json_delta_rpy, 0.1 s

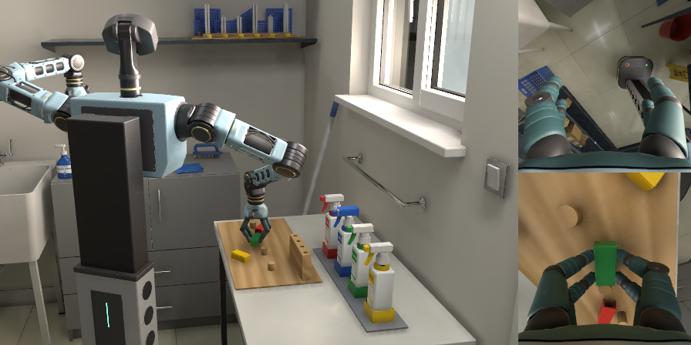R 361 -291 43, 0 0 -100, -14 99 0, 23, tips 18 -18 130, 19 21 131, -19 20 130, -19 -18 130. L 342 410 436, 0 0 -100, 0 -100 0, 112, tips 19 66 131, 19 -66 131, -19 -66 131, -19 66 131. Base. Camera -1424 -888 840, 91 30 -28, 31 -95 0

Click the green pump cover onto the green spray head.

{"right": {"position": {"x": -5.1, "y": -9.7, "z": 22.7}, "rotation": {"roll": 0.0, "pitch": -0.1, "yaw": 2.7}, "grip": 0.07}}
